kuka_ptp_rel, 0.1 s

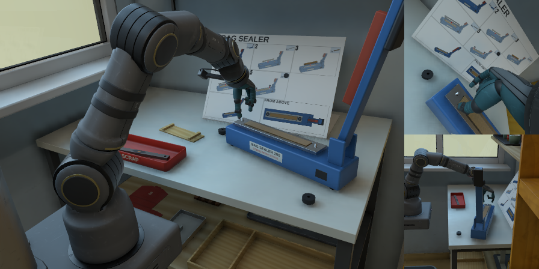R joints 60 26 61 102 -43 33 29, 553 -70 104, 0 -1 -100, 99 -14 0, 27, tips 13 11 105, 13 66 105, 5 37 61. Torso joints 436. Base. Camera -280 -479 484, 75 50 -43, 53 -85 -7

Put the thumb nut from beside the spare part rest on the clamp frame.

PTP_REL {A1 -3.88, A2 1.33, A3 -1.62, A4 -0.53, A5 -2.35, A6 -0.57, A7 2.36}
GRIP(27.1)
SET_index({index_x 0.0, index_y -2.1, index_z 0.1})
